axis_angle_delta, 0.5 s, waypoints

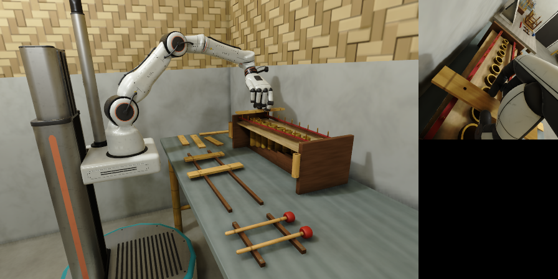R 725 25 209, 0 0 -100, 1 -100 0, 19, tips 24 39 155, 24 94 156, 9 64 89, -14 61 79, -31 60 72. Base. Camera 111 -1031 434, 28 91 -29, 95 -31 -4

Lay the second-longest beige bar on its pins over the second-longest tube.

position: 0.0 -0.2 -0.7; rotation: 0.87 -0.28 0.41 1.2; gripper: 0.3; thumb: 0.2 2.3 -1.0; index: 0.3 -1.9 -0.8; middle: 0.0 0.0 0.0; ring: 0.0 0.0 0.0; little: 0.1 0.0 0.0
base: 0.0 0.0 0.0
